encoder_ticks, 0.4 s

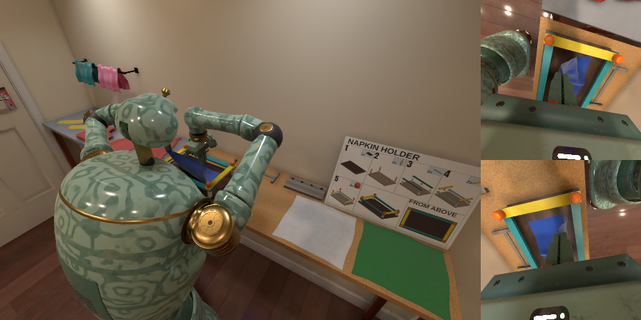R joints 129 3 -90 99 142 -106 39, 425 62 155, 5 1 -100, -100 -1 -5, 2. L joints 123 64 -80 129 154 -129 24, 421 266 171, 6 0 -100, 100 2 6, 2. Torso joints 173. Base. Camera -130 -466 687, 70 43 -57, 52 -85 0
3513,2081,1020,3175,3665,843,2487,2,3446,2781,1135,3513,3801,579,2326,2,173,0,0,2048

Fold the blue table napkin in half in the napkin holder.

3529,2079,1025,3142,3685,823,2469,3,3469,2767,1134,3481,3822,559,2324,0,173,0,0,2048
